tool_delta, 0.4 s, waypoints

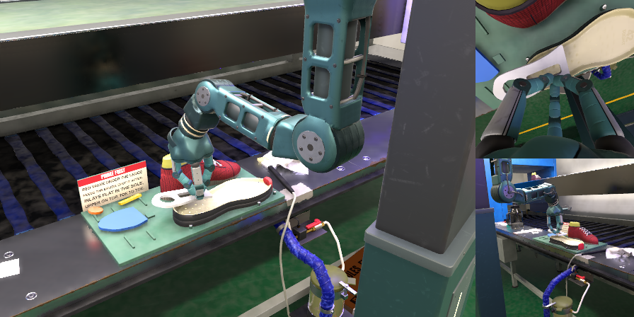R -91 520 871, 9 99 8, 96 -6 -28, 2, tips 0 -10 153, 4 2 151, -11 6 154. Base. Camera 1400, 0 45 89, 100 0 0

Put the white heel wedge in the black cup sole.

R542542511500501500498t500508496i495497497m511493494 B500500500
